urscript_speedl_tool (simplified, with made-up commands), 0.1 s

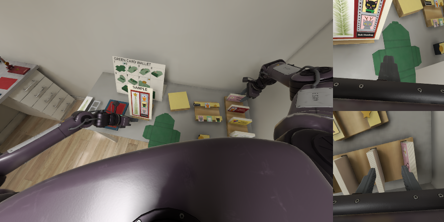R 544 660 461, -9 99 7, 30 -4 95, 52. L -195 651 277, 58 76 31, 80 -44 -41, 0. Base. Camera 821, 0 89 47, 100 0 0

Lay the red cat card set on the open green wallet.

right: speedl(in_tool([-0.039, -0.052, 0.026, 0.07, -0.65, -0.21]), a=5)
right: rq_move(135)
left: speedl(in_tool([0.000, 0.000, 0.000, 0.00, 0.00, 0.00]), a=5)
left: rq_move(254)
set_base([0.000, 0.000, 0.00])
